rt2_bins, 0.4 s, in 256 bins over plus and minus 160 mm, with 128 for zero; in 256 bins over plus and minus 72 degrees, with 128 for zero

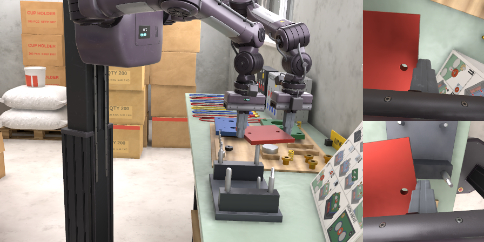R 467 -24 169, -4 -1 -100, -84 -54 4, 0. L 588 60 170, -3 -1 -100, 84 55 -3, 0. Base. Camera 756 -1104 491, -39 88 -26, 91 42 3

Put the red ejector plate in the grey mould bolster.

0 128 129 128 128 128 128 254 128 129 128 128 128 128 255 129 127 127
